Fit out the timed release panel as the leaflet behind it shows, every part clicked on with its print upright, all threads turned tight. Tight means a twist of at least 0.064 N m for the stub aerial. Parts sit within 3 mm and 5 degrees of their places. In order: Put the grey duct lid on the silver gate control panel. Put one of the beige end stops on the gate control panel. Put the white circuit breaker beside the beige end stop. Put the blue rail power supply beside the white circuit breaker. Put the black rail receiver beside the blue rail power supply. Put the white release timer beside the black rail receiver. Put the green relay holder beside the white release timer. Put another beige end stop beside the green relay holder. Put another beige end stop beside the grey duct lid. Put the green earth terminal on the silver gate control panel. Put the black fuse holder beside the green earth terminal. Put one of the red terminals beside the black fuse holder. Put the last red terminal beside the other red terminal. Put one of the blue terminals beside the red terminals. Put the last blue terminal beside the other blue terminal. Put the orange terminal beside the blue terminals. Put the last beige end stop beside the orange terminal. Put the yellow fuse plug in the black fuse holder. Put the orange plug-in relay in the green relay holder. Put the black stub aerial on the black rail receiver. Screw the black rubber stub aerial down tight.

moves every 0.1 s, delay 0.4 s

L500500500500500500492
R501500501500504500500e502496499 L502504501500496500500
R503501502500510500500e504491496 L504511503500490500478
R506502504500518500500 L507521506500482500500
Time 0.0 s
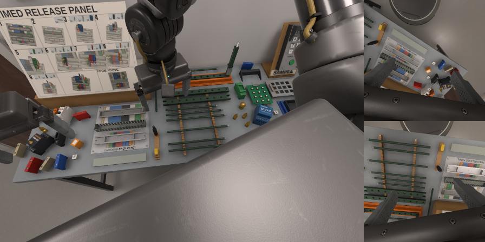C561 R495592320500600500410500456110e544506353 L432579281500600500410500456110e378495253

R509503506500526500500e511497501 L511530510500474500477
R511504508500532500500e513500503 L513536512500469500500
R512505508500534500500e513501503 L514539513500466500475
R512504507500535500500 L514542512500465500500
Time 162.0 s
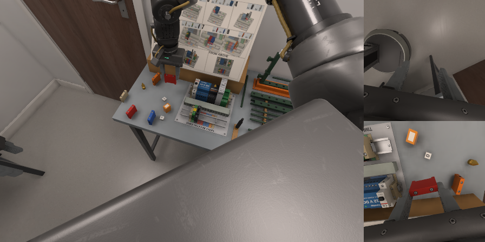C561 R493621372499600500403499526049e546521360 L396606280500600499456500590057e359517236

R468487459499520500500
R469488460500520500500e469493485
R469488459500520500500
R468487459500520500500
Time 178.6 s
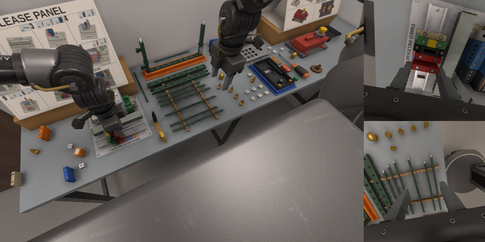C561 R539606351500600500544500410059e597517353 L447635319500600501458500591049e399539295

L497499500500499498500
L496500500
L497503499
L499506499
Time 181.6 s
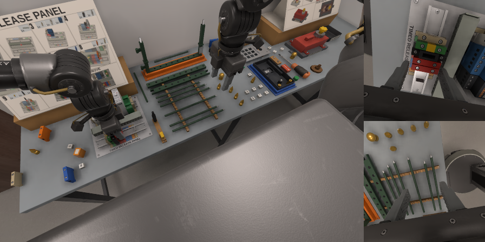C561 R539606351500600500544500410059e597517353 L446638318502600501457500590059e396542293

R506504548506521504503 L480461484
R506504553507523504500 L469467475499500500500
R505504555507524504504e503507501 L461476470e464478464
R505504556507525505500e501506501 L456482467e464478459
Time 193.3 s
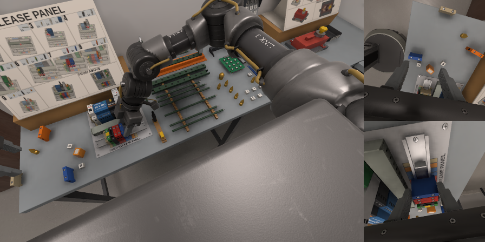C561 R449638319458587474551500414049e532557359 L396605280500600500456500590059e359516236

hold
hold
hold
R500500500500500500510
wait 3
R500498500 L501501500
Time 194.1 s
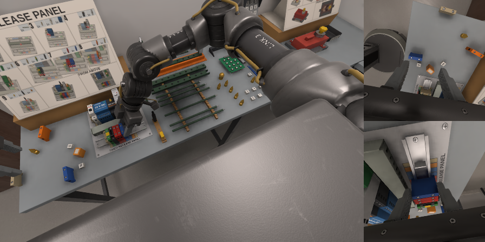C561 R449638320458587474551500414049e532557359 L396605280500600500456500590059e359516236

R501489500500498501500 L505506499
R503477500 L511512499500500500504
R510467503501499499500 L518522498500499500500
R520463507502501497500 L521530498500498500505
R533468512502501495500 L521537497
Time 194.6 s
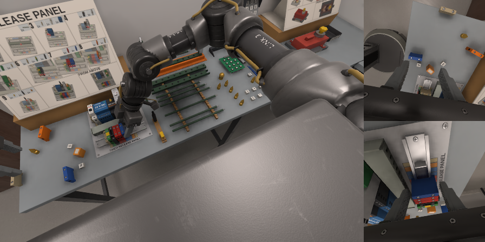C561 R449638320458587474551500414059e533557359 L396606280500600500456500590059e359516236

R544477514503501493500e529469506 L518539498501499500500
R550484517503501492500e533472505 L513536498
R551488517504501492500e533475503 L507530499
R553491518504501492500 L503523499
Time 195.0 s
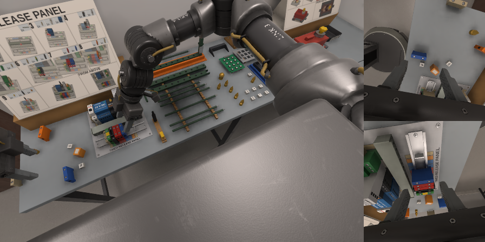C561 R453626321459588475552501415059e537548361 L402614279500600499455501589064e360521243

R553491517504501492500 L501515499
R554491518504501491500 L500507500
R553491518504501491500
R553491518504502492500e537482495 L500500500
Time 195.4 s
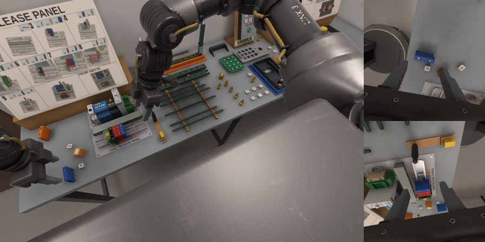C561 R472618328467592481551500414059e550537363 L407629279500600500454500589064e361532252

R552491518504502492500
R553490518504501492500
R553490518504501492500
R553491517504501492500
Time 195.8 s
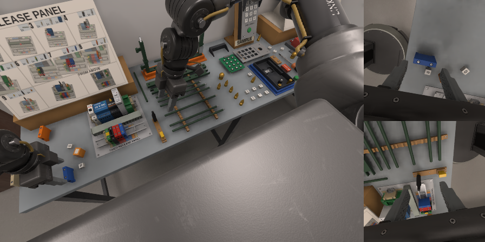C561 R494614335477596487549500413059e565530363 L407633279500600500454500589064e361535253

R552491517504501491500e532484487
R545492515503501492500e526480486
R538492513503501494500e523485487
R528495509502501495500e517492491
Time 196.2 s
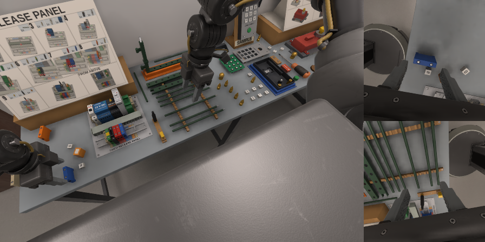C561 R515610342487599493547500412059e582524360 L408633279500600500454500589064e361535253

R519497507502500497500e510493493
R509499504501500498500
hold
hold
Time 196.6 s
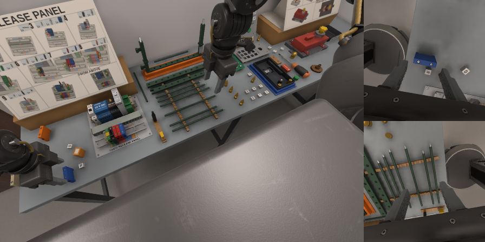C561 R534606349497600498546500411059e594518354 L408633279500600500454500589064e360535253

R500500500
hold
L501504500
L501510500
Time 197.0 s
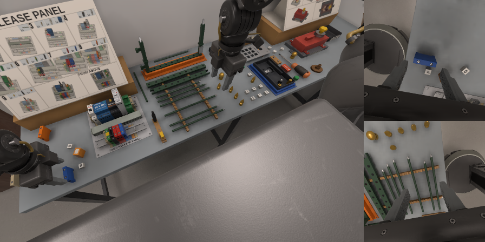C561 R539605351499600499545500411059e597517352 L407633279500600500454500589064e360535253

L500514501e503509506
L500517501e502509506
L500515500e501510504
L500510500500501500500
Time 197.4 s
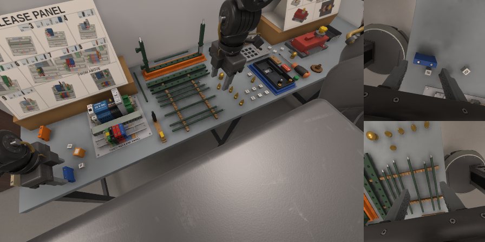C561 R539605351500600499545500411059e597516352 L408634279500600500454500589064e360536253

L500506499
L500502499500500500500
hold
L500500500500500500472
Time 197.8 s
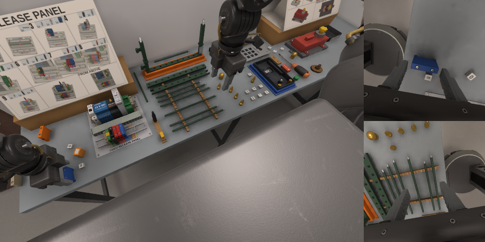C561 R539606351500600499545500411059e597517352 L408641279500600500454500589064e361540255

hold
hold
hold
hold
hold
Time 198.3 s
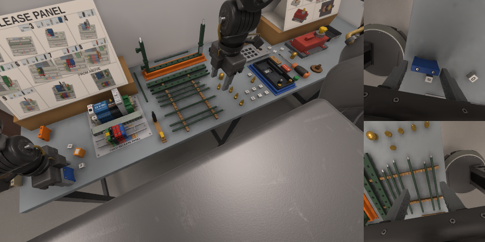C561 R539606351500600499545500411059e597517353 L408642279500600500454500589063e361541256

L500490500
L501479501
L505466505
L511461510
L523470521
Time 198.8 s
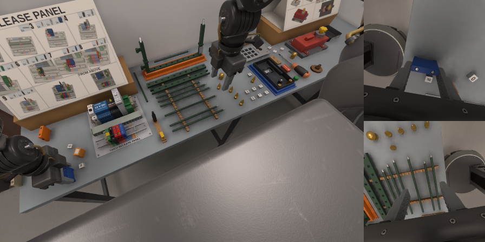C561 R539606351500600499545500411059e597517353 L408642279500600500454500589049e361541256

L535482533e530481542
L541491539499501500500e537488549
L541493540500501500500e539491545
L541494538
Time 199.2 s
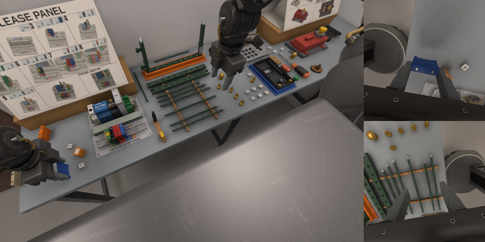C561 R539606351500600499545500411059e597517353 L410630281500600500454500589049e363532256

L541494538501501500500
L541494538
L541495538
L540500538500501499500e542501528
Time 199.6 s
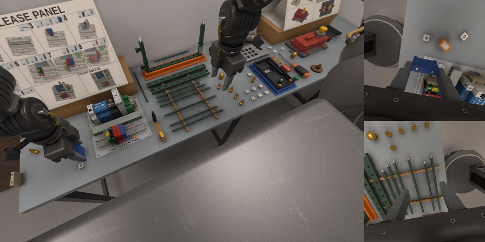C561 R539606350500600499545500411059e597516352 L425624295500600499455501589049e376526274

L536508534
L523521523501501500500
L510531510
L502530502
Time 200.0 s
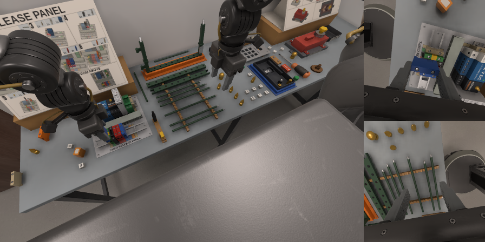C561 R539605351500600500545500411059e597516353 L442622312500600500456500590049e393525289

L499522499
L499511499
hold
hold
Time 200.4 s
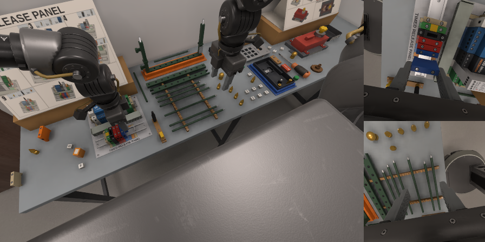C561 R539605351500600499545500411059e596516352 L453629322500600500457500590049e405531297

hold
hold
L498502500
L497505500
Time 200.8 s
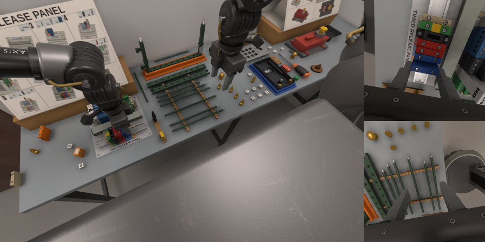C561 R539605351500600499545500411059e597516352 L453635321500600500457500590049e405536298

L497507500
L498507500
L499507500
L500506500
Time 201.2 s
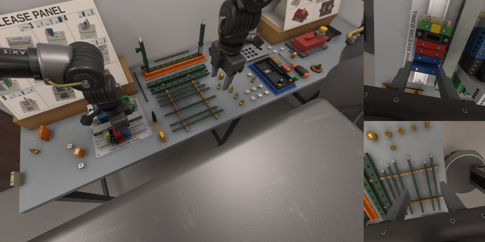C561 R539605351500600499545500411059e597517352 L452636321500600500457500590049e405536298

L500506500500500500500
L500508500
L500509500
L500510500
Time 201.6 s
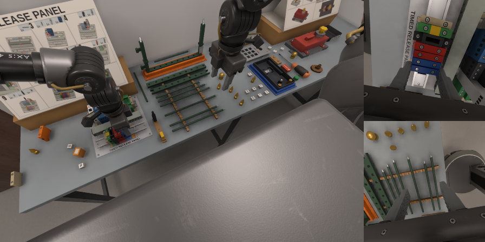C561 R539605351500600499545500411059e597517352 L452639321500600500457500590049e405538298

hold
hold
L500506500
L500503500
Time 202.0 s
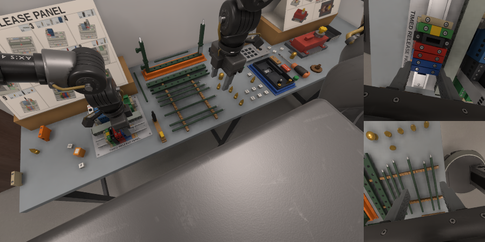C561 R539605351500600500545500411059e597517353 L452639322500600500457500590049e405539298

L500500500
L500498500
hold
hold
L500500500
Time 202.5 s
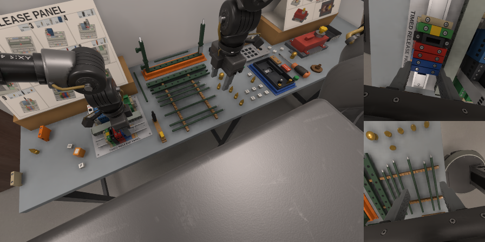C561 R539605351500600499545500411059e597517353 L452639321500600500457500590049e405539298

hold
hold
hold
L500500500500500500510
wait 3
L500496499
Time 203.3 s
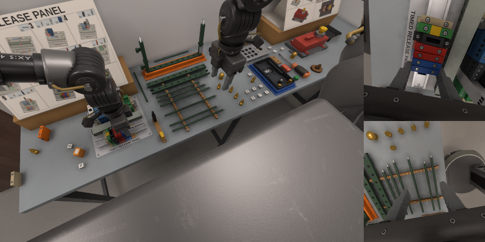C561 R539605351500600499545500411059e597516352 L452639321500600500457500590049e405539298

L500487500
L498475500
L492464500500501500500
L482462499500502500500
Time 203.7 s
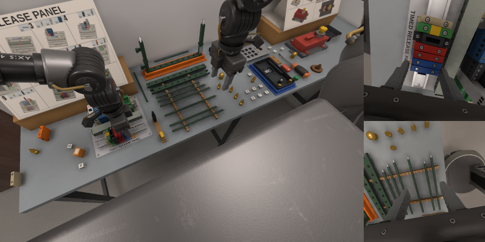C561 R539605351500600499545500411059e597516352 L452639321500600500457500590059e405539298

L465473498500503500500
L453488498500503499500e467487476
L446500498499504500500
L445507498500504500500
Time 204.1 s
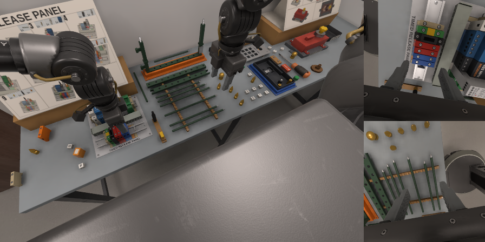C561 R539605351500600499545500411059e597517352 L449627322500600500458500591059e403532296

L446509498500504500500
L446509497500504500500
L447508497500504500500
L446509498500504500500e479502478
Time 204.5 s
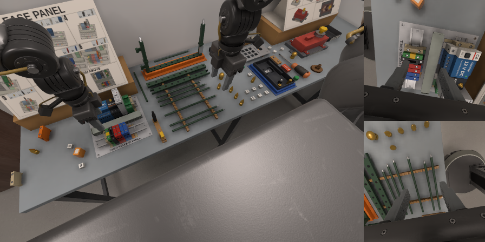C561 R539605351500600499545500411059e597516352 L430623321500600500463500593059e391526287

L446509498500505501500
L446508498500505501500
L446508498500504500500
L449508498501503500500e484511482
